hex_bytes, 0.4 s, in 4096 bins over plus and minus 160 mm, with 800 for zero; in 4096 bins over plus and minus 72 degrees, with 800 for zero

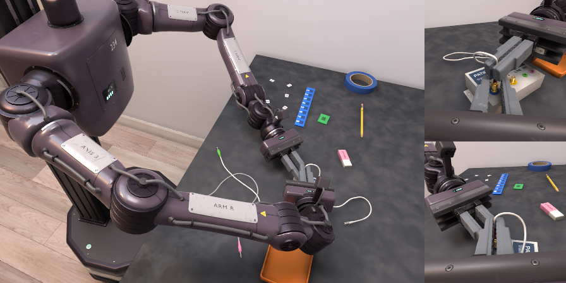R 240 635 488, 17 22 96, 99 0 -17, 3. L 236 660 496, 46 23 -86, -88 0 -47, 15. Camera 706, 0 73 68, 100 0 0

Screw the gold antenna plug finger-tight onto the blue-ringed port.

800800801800800800FCE803822804BB1809720DDE
